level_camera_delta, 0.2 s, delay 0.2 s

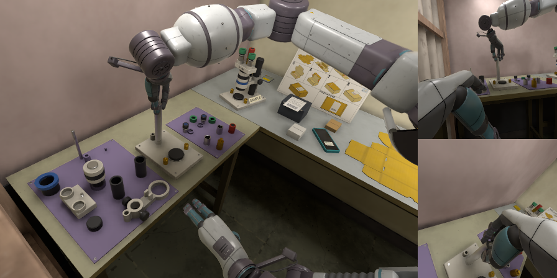R -113 453 664, -2 100 0, 14 0 99, 14, tips 20 39 153, 35 73 155, 9 73 154. L 87 605 341, -5 73 68, 78 46 -43, 119, tips 21 14 152, 30 -130 154, 6 -130 154. Base. Camera 636, 8 65 75, 99 -13 0

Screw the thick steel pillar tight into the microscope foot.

R499500500499499499502t500499500i500501500m500501500 L500500500t500500500i500500500m500500500 B500500500
